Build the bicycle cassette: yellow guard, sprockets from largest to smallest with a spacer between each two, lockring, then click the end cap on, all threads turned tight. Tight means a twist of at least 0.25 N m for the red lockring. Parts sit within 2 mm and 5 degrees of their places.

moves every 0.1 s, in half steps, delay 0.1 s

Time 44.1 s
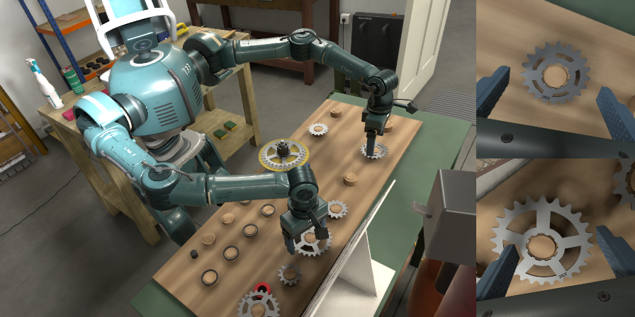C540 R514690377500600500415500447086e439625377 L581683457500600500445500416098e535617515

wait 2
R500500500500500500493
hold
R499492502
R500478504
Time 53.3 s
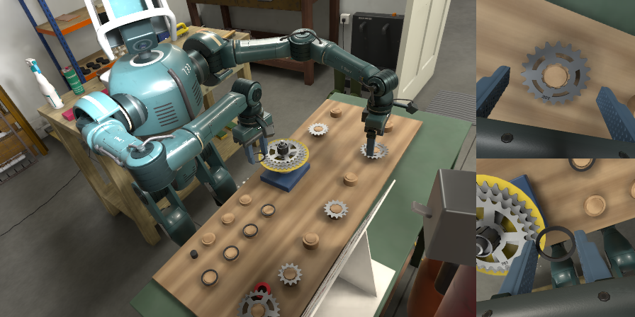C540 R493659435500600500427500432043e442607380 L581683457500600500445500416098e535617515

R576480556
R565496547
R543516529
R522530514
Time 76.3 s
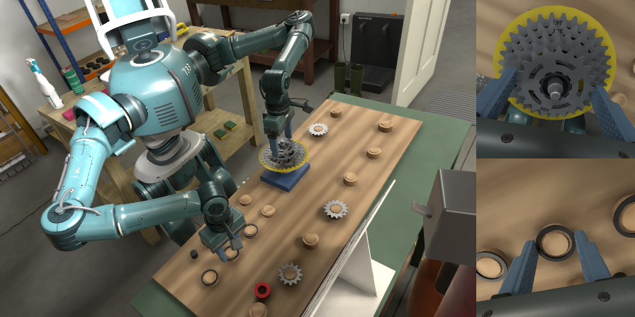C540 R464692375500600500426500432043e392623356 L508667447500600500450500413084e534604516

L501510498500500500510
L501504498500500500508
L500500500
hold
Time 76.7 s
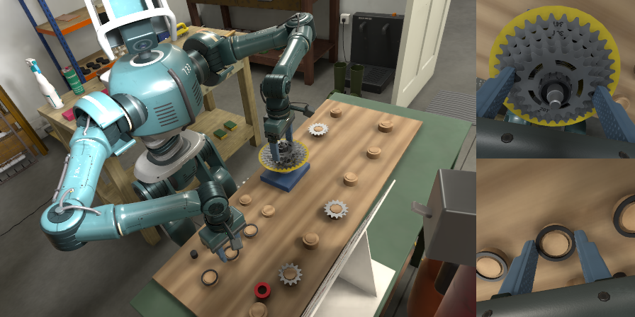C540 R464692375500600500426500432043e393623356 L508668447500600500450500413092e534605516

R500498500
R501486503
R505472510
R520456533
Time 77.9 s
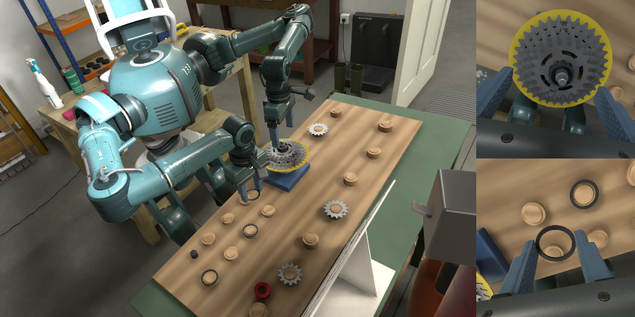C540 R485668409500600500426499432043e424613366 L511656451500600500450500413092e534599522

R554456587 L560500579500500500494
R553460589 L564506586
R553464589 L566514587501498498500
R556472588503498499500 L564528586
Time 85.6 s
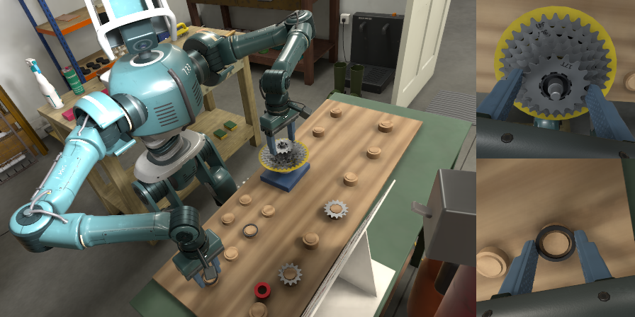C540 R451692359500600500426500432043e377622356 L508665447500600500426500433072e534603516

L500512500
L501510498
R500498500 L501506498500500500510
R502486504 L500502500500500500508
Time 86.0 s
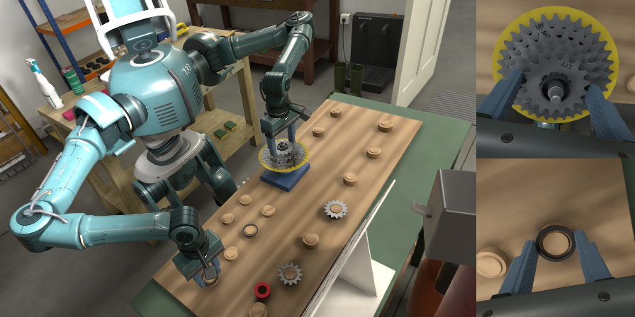C540 R451692359500600500426500432043e377622356 L508667447500600500426500433072e534604516

R507472511
R522458532
R537452558
R548452574
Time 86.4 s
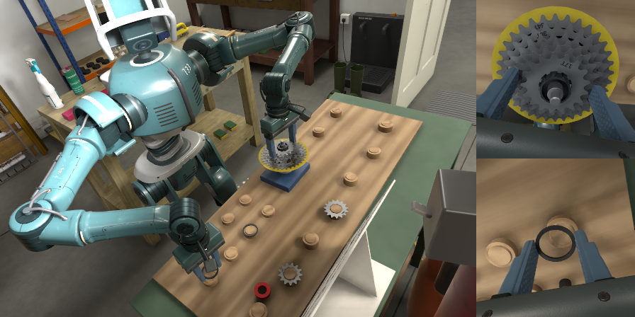C540 R455684366500600500426500432043e381620356 L508667447500600500426500433080e534604516

R555456583 L500498500
R557456587e579480501 L500486500
R556458588e582476508 L500470500e499494502
R557458587 L503454502e495480504
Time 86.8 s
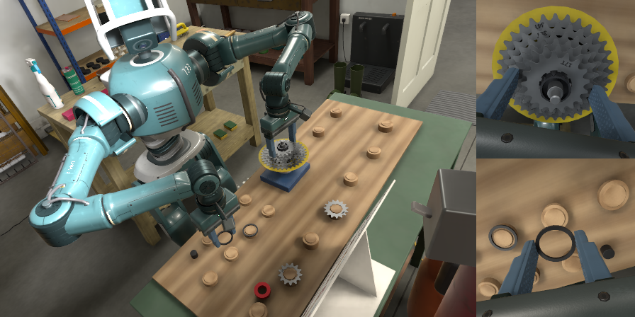C540 R466675382500600499426500432043e397616356 L508665447500600500426500433080e534603516

R555460586 L510448504
R555458586 L527460510500498500500
R557458587502498501500 L548482518500494500500
R559460588 L574498529500492500500
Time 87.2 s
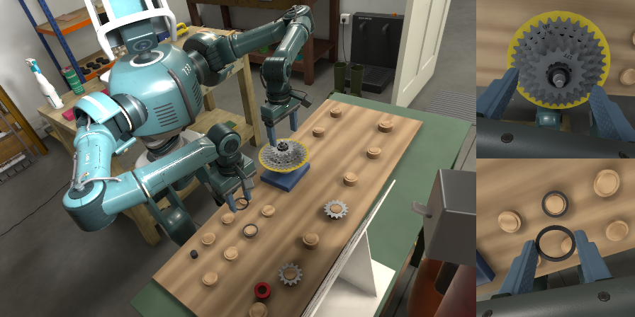C540 R478666400500600499426500432043e416612362 L512656448500600500426500432080e534600521

R559462588 L594504534500490500500
R559468588 L604510538500488500500
R560474590 L604514540500486500500
R560482590 L603520539501486498500e498510534
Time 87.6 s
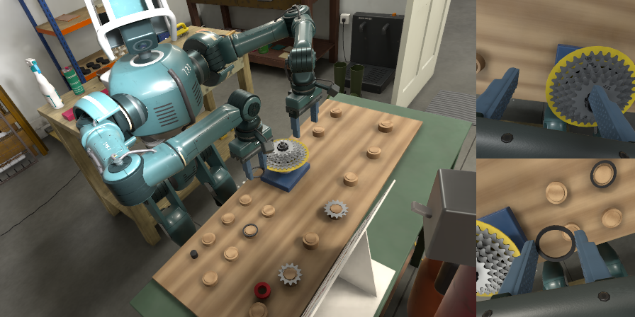C540 R491659420499600499427499432043e435608374 L532657456500600500432500427080e534604532

R560488590 L602526537501486498500
R557494587 L600530536500486500500
R552498579 L597534536500484500500
R540510557 L588532533501486498500
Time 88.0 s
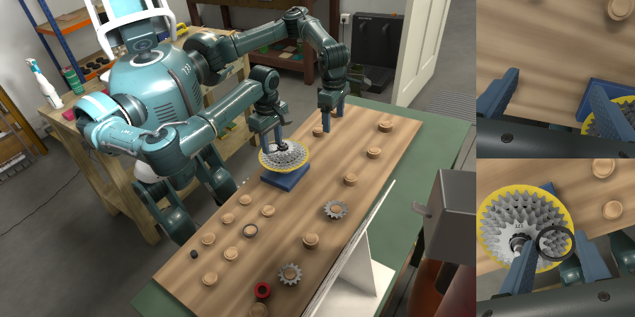C540 R503656439499600499427499432043e450606390 L554663464499600500440500420080e534608536

R523522535 L570528527501488498500
R509530515 L544518516
R502534504 L522508506501496498500
R500524500 L508502502
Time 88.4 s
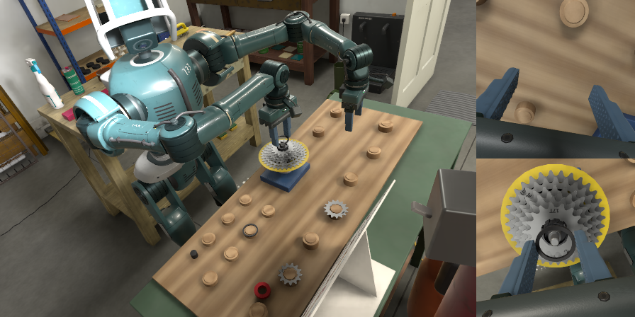C540 R508661446500600499427499432043e453609395 L567668469500600500446500416080e534610535

hold
R500502500
hold
hold
hold
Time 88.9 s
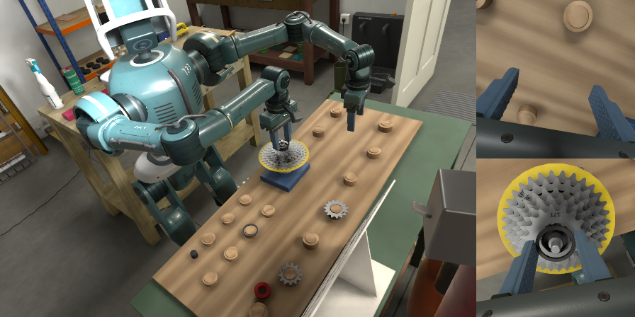C540 R508663446500600499427500432043e453610395 L568668470500600501447501415080e534610536

R501506498
R501512498
R501516498
R500512500
R500506500
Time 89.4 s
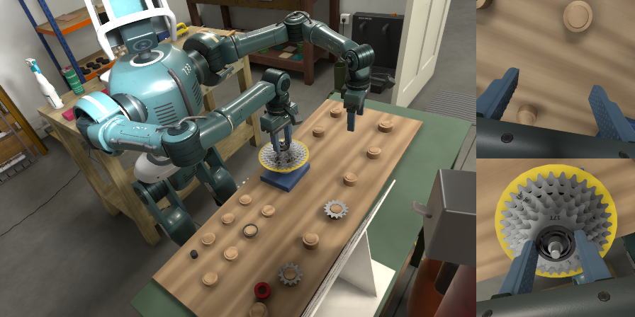C540 R508666446500600499427500432043e453611394 L568668469500600501447501415080e534610536

R500502500
hold
R500500500502500501510
R500500500502500501508
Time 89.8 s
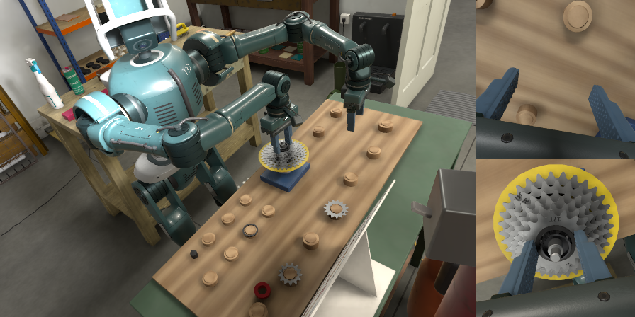C540 R508666446500600500427500432043e453612394 L568668469500600501447501415080e534610536

hold
hold
R500492500 L498502492
R500478500 L492504479
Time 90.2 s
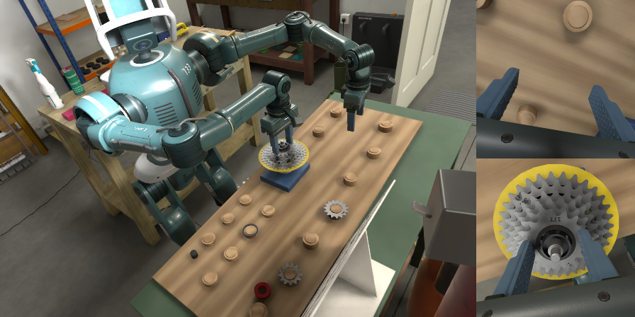C540 R508666446499600500427500432051e453611394 L568668469500600501447501415080e534610535

R498464499500500500506 L481508458
R496452495 L469512432
R488460481 L460514412497500501500e505496430
R479480461 L457516401
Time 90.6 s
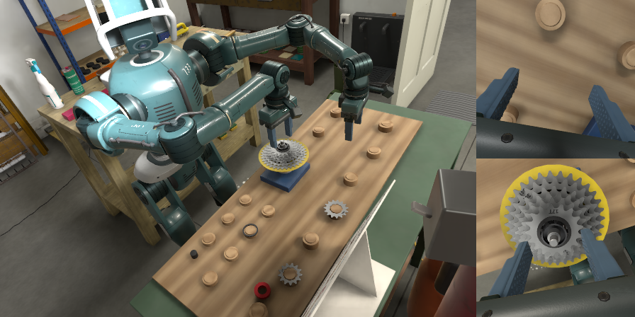C540 R507657444500600500427500432057e451607393 L562671455500600500447500415080e535610525

R467504440 L457516398
R456522422e447508430 L454516399
R451538411498500499500e437512426 L454516399
R451546411 L455518397
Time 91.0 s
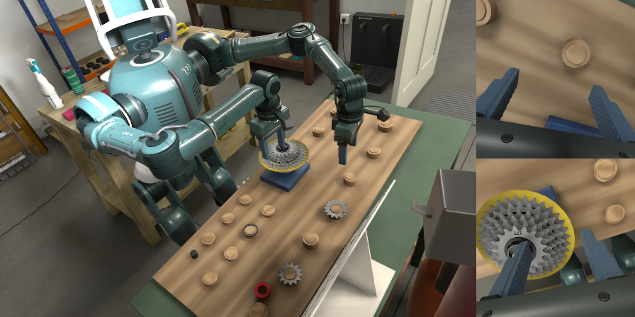C540 R498661428500600500427500432057e441609379 L552674433500600500447500415080e534611505

R450548413 L457518398
R452550414 L456518400
R452552414 L456518403
R452552414 L460522412
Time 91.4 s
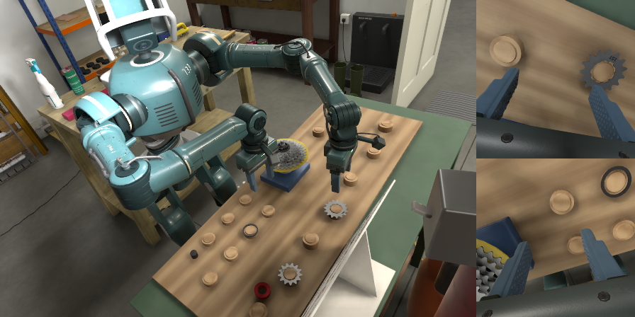C540 R487672409500600500427500432057e426615366 L543678411500600500447500415080e525615483

R455552416 L469524432
R458552423 L482526461
R467544442 L494520482
R480534467 L500510496500500500500
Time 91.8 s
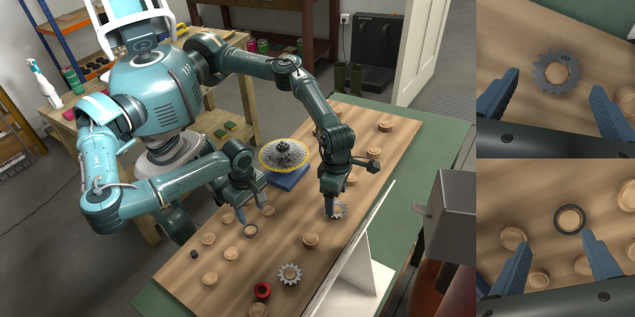C540 R478683393500600500427500432057e411620360 L539683401500600500447500415080e518619473

R492522486
R499510494
hold
R500500500
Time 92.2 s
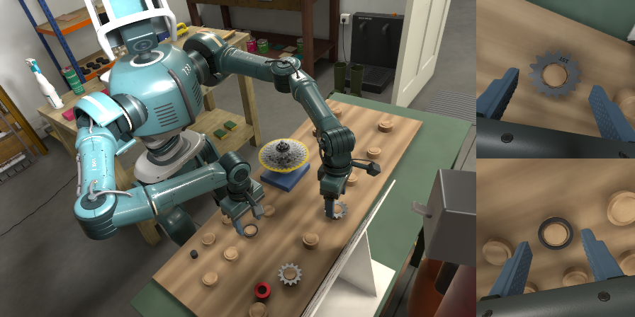C540 R477686391500600500427500432057e410621359 L539683401500600500447500415080e518619472

hold
L500506500
L500520500500502500500
L502528501
L502528501500502500500
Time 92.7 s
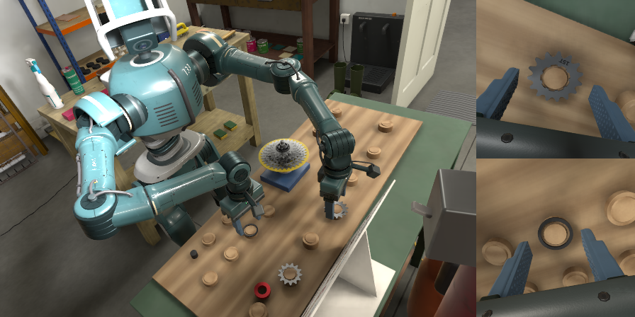C540 R477686391500600500427500432057e410621359 L539687401500600500446500416080e517621472

L500520500
hold
hold
L500500500500500500480
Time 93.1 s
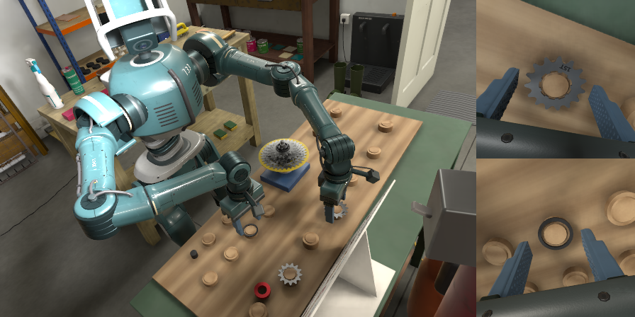C540 R477686391500600500427500432057e410621359 L539689401500600500446500416080e517622472

hold
hold
hold
L500498500
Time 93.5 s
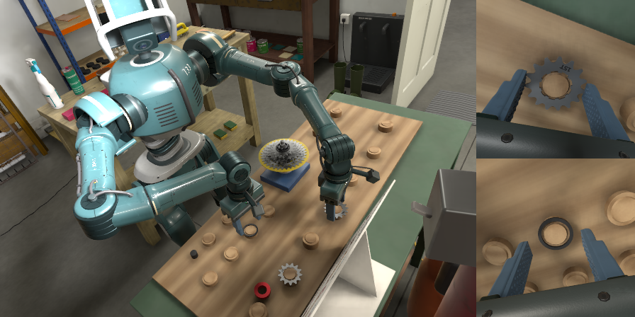C540 R477686391500600500427500432057e410621359 L539689401500600500446500416064e517622472

L499486502
L496470507500502500494
L485446524500504500500
L475428541500508500500
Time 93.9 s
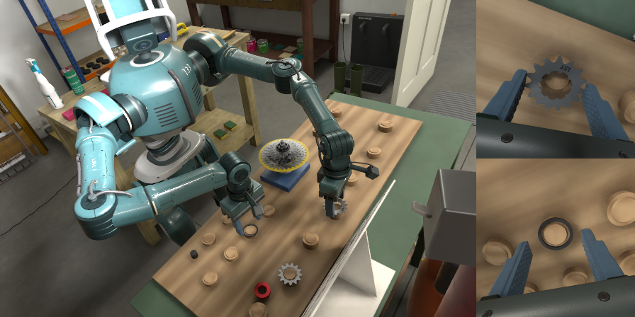C540 R477686391500600500427500432057e410621359 L537681405501600500444500417063e520618476

L466420556500510500500
L458422565499512502500e539446571
L453428570501512503500e531448573
L450432575503512502500
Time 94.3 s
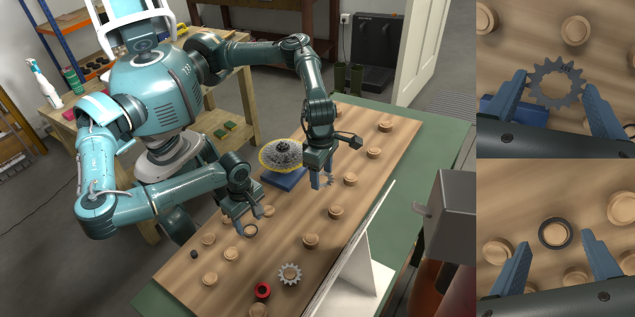C540 R477686391500600500427500432057e410621359 L529666417500600499438500422063e529607491

L446442580503514502500
L445454586503514502500
L443470589504512505500
L442484587506512506500
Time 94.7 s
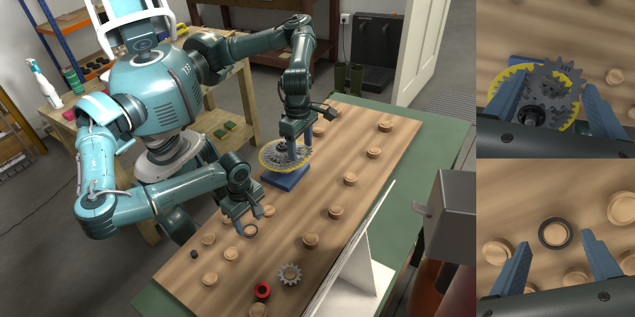C540 R477686391500600500427500432057e410621359 L516656435499600501430500428063e532601507

L453498570506510506500
L467510550506506506500e503498530
L481526528507504507500
L490534513509502508500
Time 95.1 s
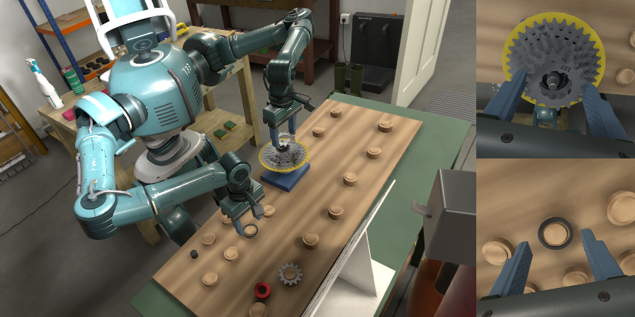C540 R477686391500600500427500432057e410621359 L509658446495600505427500432063e534601514

L496530502507500507500
L500518500
L500508500
L500502500500500500500
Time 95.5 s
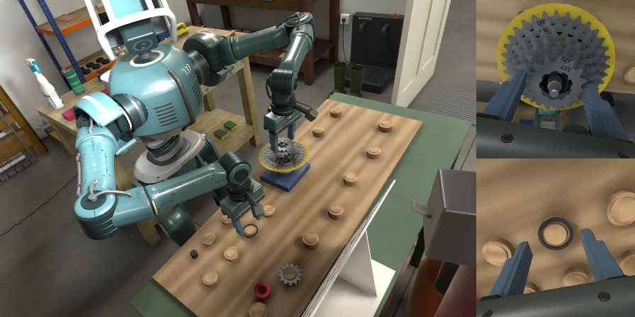C540 R477686391500600500427500432057e410621359 L508663447492599509427500432063e534604513

L500500500
hold
R500502500 L500500500
R500512500 L500504500
R500526500 L502508501
R500530500 L498506503
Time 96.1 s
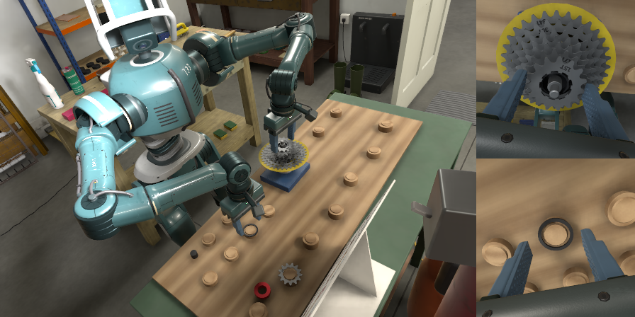C540 R477688391500600500427500432057e410623359 L508663447492599509427500432063e534604513

R500524500 L494502506
R500514500 L495502504495500497500
R500506500500502500482 L499502502491500492500
L499504502490500489500
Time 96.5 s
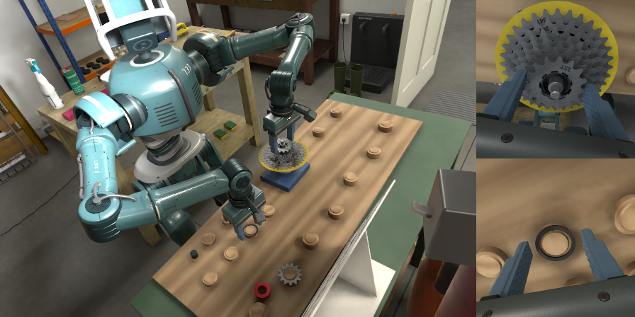C540 R477692391500600500427500432057e410624360 L508664447494600506427500432063e534604515

L500504500490500489500
L500502500494500494500
R500498500500500500493
hold
